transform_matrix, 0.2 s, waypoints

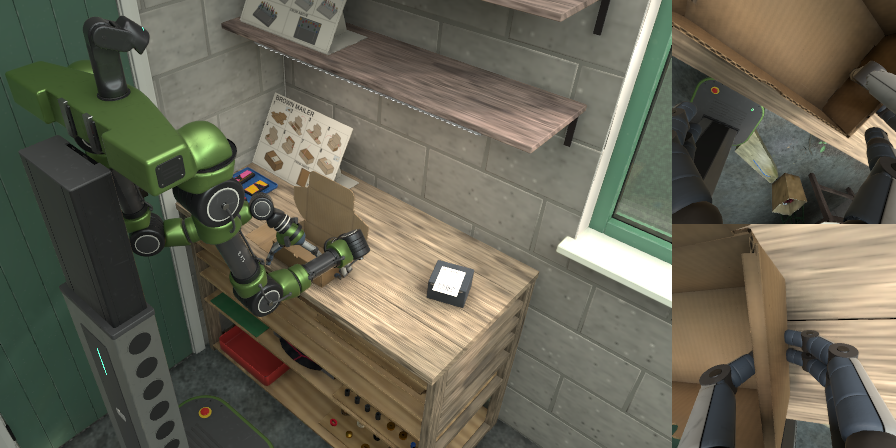R 562 -162 885, 21 17 -96, 4 -98 -17, 4, tips 0 -14 142, 12 7 144, -12 7 144. L 463 -80 936, 7 -13 -99, 49 -86 15, 126, tips 0 94 133, 12 -93 134, -12 -93 134. Camera -544 -1165 2274, 58 53 -62, 67 -74 0
right matrix: 0.977 0.042 0.209 0.562 0.005 -0.985 0.174 -0.162 0.213 -0.169 -0.962 0.885; gripper: 0.004; thumb: 0.000 -0.014 0.142; index: 0.012 0.007 0.144; middle: -0.012 0.007 0.144
left matrix: 0.867 0.493 0.074 0.463 0.499 -0.858 -0.125 -0.080 0.001 0.145 -0.989 0.936; gripper: 0.126; thumb: 0.000 0.094 0.133; index: 0.012 -0.093 0.134; middle: -0.012 -0.093 0.134

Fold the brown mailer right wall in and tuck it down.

right matrix: 0.978 0.040 0.206 0.562 0.004 -0.985 0.174 -0.162 0.209 -0.170 -0.963 0.881; gripper: 0.000; thumb: 0.000 0.006 0.133; index: 0.012 -0.012 0.133; middle: -0.012 -0.012 0.134
left matrix: 0.871 0.487 0.065 0.464 0.491 -0.861 -0.131 -0.075 -0.008 0.146 -0.989 0.927; thumb: 0.000 0.095 0.132
